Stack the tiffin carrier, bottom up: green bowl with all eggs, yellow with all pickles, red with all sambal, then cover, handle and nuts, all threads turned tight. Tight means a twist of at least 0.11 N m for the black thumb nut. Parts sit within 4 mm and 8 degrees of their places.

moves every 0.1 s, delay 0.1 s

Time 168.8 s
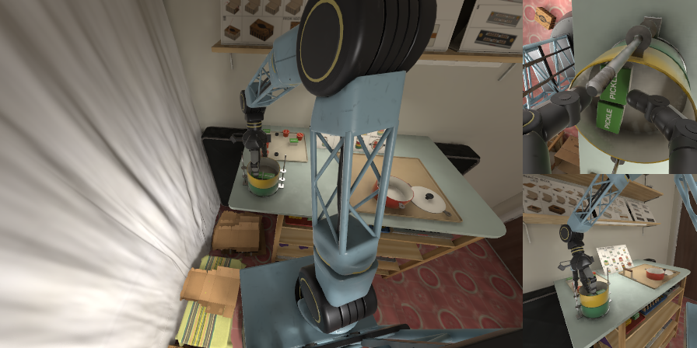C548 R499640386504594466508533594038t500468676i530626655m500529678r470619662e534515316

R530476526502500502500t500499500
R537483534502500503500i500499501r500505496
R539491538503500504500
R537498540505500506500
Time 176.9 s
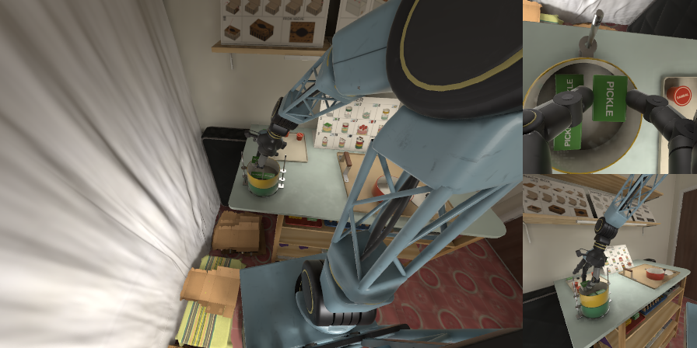C548 R500637394466591523513480597033t500470675i530605672m500527677r470618661e545506287

hold
hold
R501504501499500501500
R501509501
R501513501499500501500
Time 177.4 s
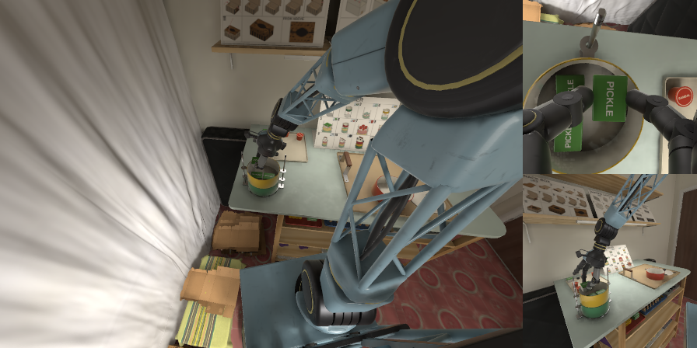C548 R500639394465591522513481597033t500471675i530605672m500527677r470618661e546507289

R500513500499500500500
R500511500
R500508500
hold
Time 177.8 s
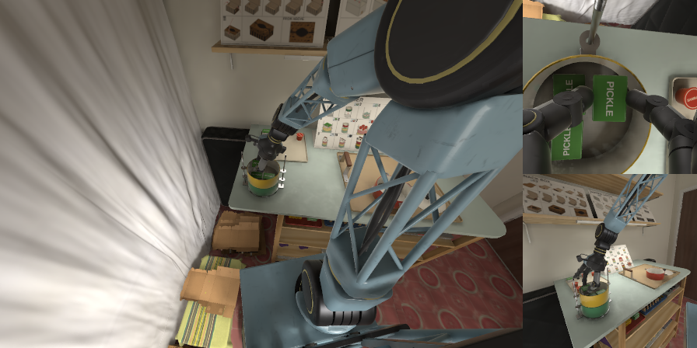C548 R500643394465591521513483598033t500471675i530605672m500527677r470618661e545507292

Rt500504499i500502499r500503498
hold
Rr500503498
R500502500t500503500m500491498
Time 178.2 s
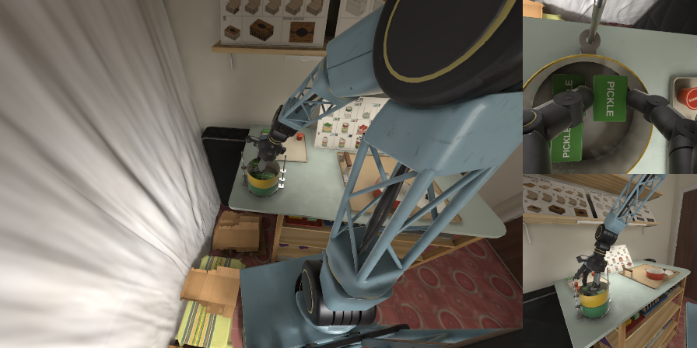C548 R500644394465591521513483598033t500471675i530606672m500527678r470621660e545507293

Rt500501500i500499500m500497499r500499500
Rt500499500i500498501m500501500r500498501
hold
Rt500498500i500499501
